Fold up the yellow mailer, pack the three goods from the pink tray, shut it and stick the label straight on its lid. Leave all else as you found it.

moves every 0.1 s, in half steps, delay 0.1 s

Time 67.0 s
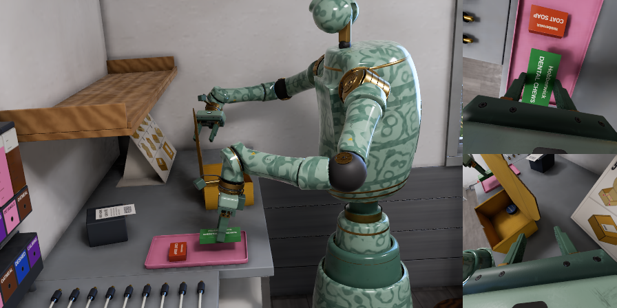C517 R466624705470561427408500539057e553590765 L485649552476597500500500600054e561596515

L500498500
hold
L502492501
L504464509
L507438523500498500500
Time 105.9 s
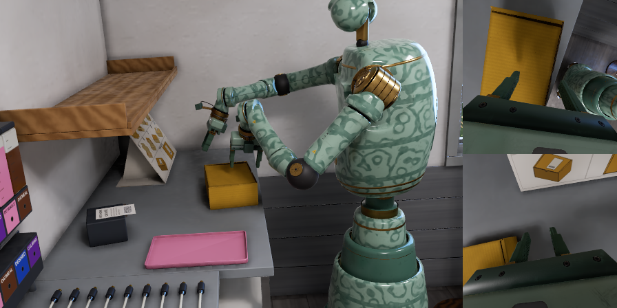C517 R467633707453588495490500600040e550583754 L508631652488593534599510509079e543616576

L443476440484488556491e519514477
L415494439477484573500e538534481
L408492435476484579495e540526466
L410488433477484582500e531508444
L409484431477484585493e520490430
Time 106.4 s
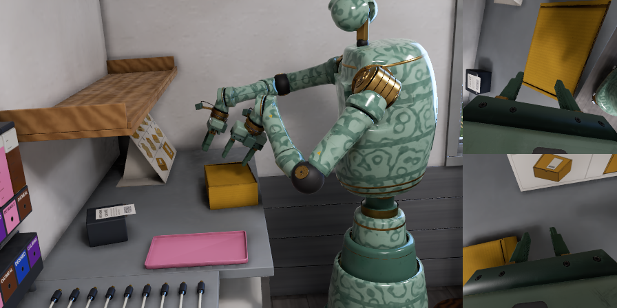C517 R467632707453588495490500600040e550583754 L491626636437576515578561514063e550620567

L406482429478484583500e513480430
L400482425479486579493e507474440
L394488424481488568500e498468454
L389494421484492551492
L386500421492496528500
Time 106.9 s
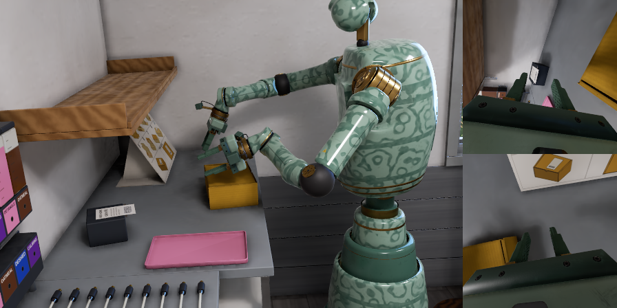C517 R467632707453588495490500600040e550583754 L465623617403522494522597506041e550613554

L388506422495500511493
L387510424
L389516425500502500496e466462505
L404540435e467478522
L422566448500500500500e474498541
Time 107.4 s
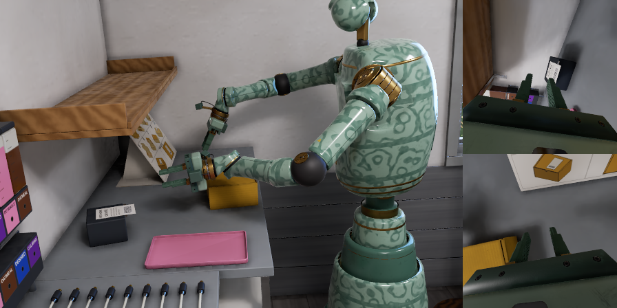C517 R467632707453588495490500600040e550583754 L435627597401513493513599504030e543605555

L454580471e483514549
L482574491
L497552501
L501526503
hold
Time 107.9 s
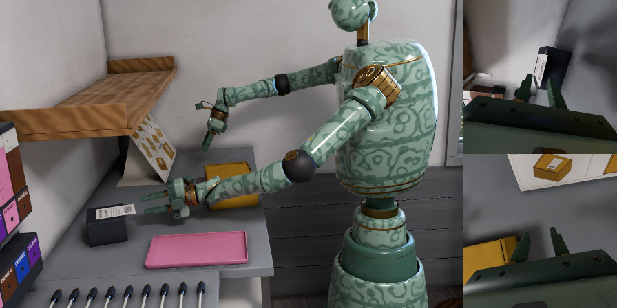C517 R467632707453588495490500600040e550583754 L427643592401513493513599504030e540608564

hold
hold
L478500501500502500497
L457500501500502500494
L454500502
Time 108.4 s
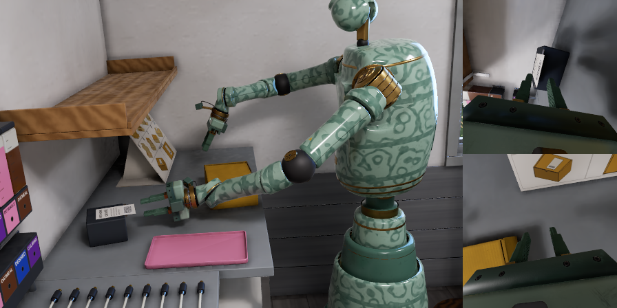C517 R467632707453588495490500600040e550583754 L423644592401513494513599504024e538607569

L465500499500500500496
L479500499
L491498499
hold
hold
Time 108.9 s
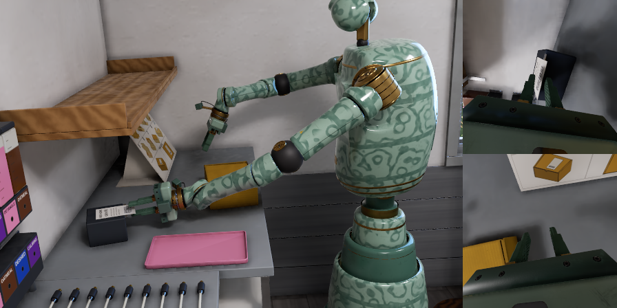C517 R467633707453588495490500600040e550583754 L417644592401513494513599504020e534605577

hold
L500498500500500500480
hold
hold
hold
hold
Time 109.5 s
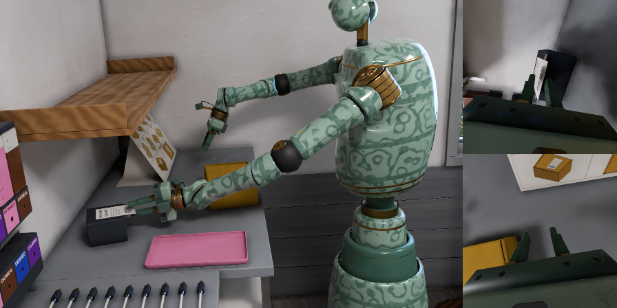C517 R467633707453588495490500600040e550583754 L417644592401513494513599504020e534605577

L503500499501500498500
L503500499500500500500
L509484501498500506500
L518464502497500512500
L528450501497500517500
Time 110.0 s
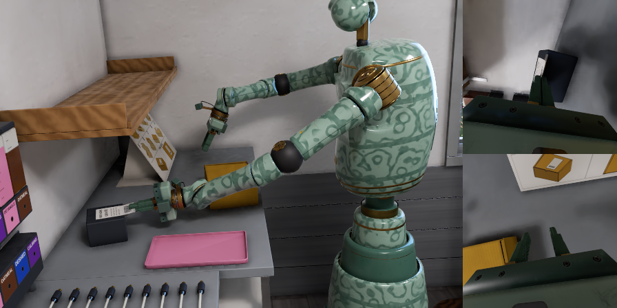C517 R467633707453588495490500600040e550583754 L417642592401510494510599503000e535606573

L526446500495500518500
L516460501497500512500
L509480501
L503490499501500503500
hold
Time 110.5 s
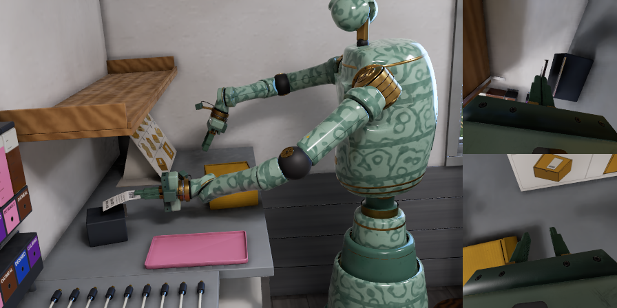C517 R467633707453588495490500600040e550583754 L422633592400500493500600500000e538607566

hold
hold
L518474502e508494469
L539452506e517492442
L570448520500502500500
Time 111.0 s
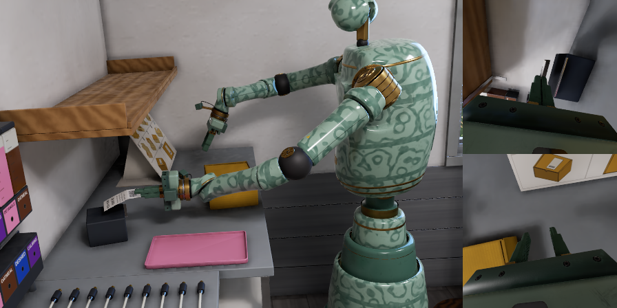C517 R467633707453588495490500600040e550584754 L424629593400500493500600501000e540606561

L594460535499504502500
L609472545499506502500
L611480549500506500500e543518461
L613486553500506500500e540518471
L613488553e538522481
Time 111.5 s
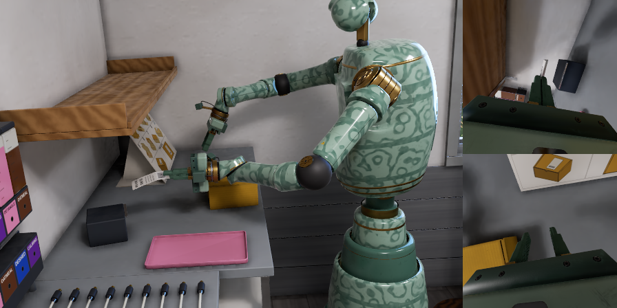C517 R467632707453588495490500600040e550584754 L449621603400500497500600500000e551609548

L611490556499504502500
L606492564501506503500
L600498575502506501500
L597502582500506500500
L592506586e517546551
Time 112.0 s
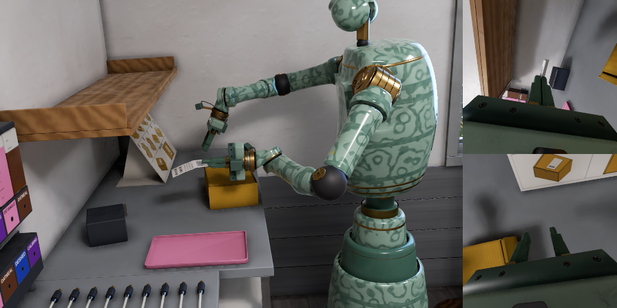C517 R467633707453588495490500600040e550584754 L477619619400500502500600501000e559619551

R503498495 L591508588499504502500
R511492471502500494500 L588508589502506501500
R520484442501498487500 L583510590502506501500
R526476422501498484500 L563520594500504500500e516540583
R529476417502498482500 L541532599e507530590
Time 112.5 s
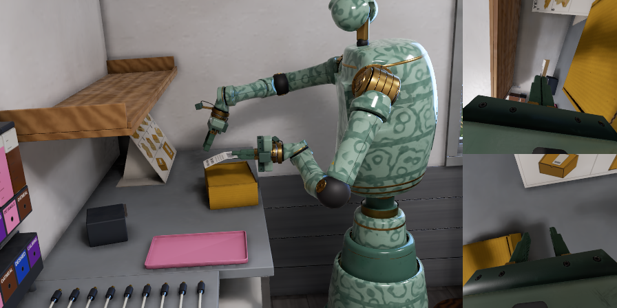C517 R470630699459591495489500599040e546581749 L499621643400500506500600501000e565631570

R529478421503498483500 L516536588500502500500
R526480429502500485500 L500532568
R518486450 L495524542
R509492475 L497512519
L500504507
